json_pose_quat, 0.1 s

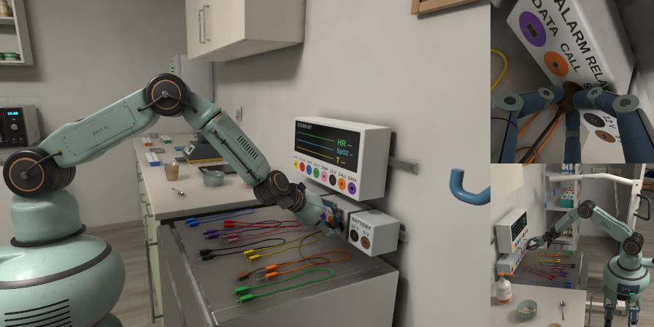R -229 -757 85, -2 -83 -56, -87 -26 41, 18, tips 0 -20 145, 9 5 141, -18 11 146. Base. Camera -911 -195 483, 90 -37 -24, -38 -93 0
{"arm": {"position": [-0.229, -0.757, 0.085], "rotation": [0.410, 0.759, -0.449, 0.232], "gripper": 0.018, "thumb": [0.000, -0.020, 0.145], "index": [0.009, 0.005, 0.141], "middle": [-0.018, 0.011, 0.146]}, "base": [0.000, 0.000, 0.000]}

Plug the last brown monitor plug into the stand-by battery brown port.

{"arm": {"position": [-0.230, -0.748, 0.101], "rotation": [0.406, 0.764, -0.446, 0.230], "gripper": 0.027, "thumb": [0.000, -0.023, 0.146], "index": [0.017, 0.010, 0.145], "middle": [-0.019, 0.010, 0.146]}}
